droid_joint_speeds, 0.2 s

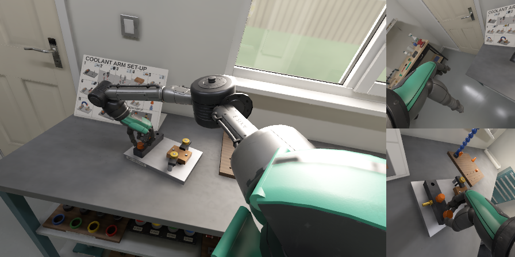R joints 104 42 -109 65 82 -108 148, 553 -402 73, 0 1 -100, -62 -78 -1, 17, tips 14 28 124, 24 58 125, 6 62 125, -10 43 56, -22 42 51. L joints 121 -4 -48 55 50 -112 45, 556 -39 488, 0 0 -100, -100 0 0, 96, tips 15 12 123, 21 -106 124, 4 -106 125, -13 -107 122, -28 -104 102. Torso joints 200. Base. Head -53 26. Camera 136 -74 488, 45 -72 -53, -79 -60 14

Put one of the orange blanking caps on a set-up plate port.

[-0.15, -0.18, 0.15, -0.51, 0.26, -0.21, 0.45, 0.98, 0.000, 0.000, 0.000, 0.000, 0.000, 0.000, 0.000, 0.000, 0.000, 0.000, 0.000, 0.000, 0.000, 0.000, 0.000, 0.00, 0.00, 0.00, -0.01, 0.00, 0.00, 0.00, 0.00, 0.000, 0.000, 0.000, 0.000, 0.000, 0.000, 0.000, 0.000, 0.000, 0.000, 0.000, 0.000, 0.000, 0.000, 0.000, -0.001, 0.000, 0.000, 0.00, 0.00, 0.00]
